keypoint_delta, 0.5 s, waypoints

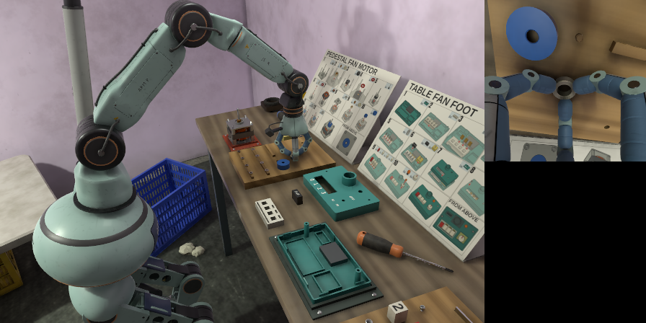R 114 603 1051, 0 100 0, 3 0 100, 22, tips 0 -20 133, 16 9 133, -16 9 133. Base. Camera 633, -5 50 87, 100 9 0

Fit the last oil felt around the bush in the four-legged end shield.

R500500500501500516499501484t500503497i495497496m505497497 B500500500
